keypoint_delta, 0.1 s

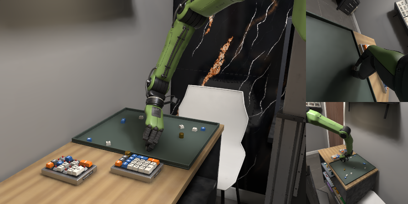R -10 479 987, -33 94 -7, 19 0 -98, 9, tips 15 30 125, 15 64 125, 6 44 74, -10 40 66. Base. Camera 500, 0 31 95, 100 -1 0

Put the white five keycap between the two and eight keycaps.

R500500500501501494499501505t500505500i500496500m500500500r500500500 B500500500
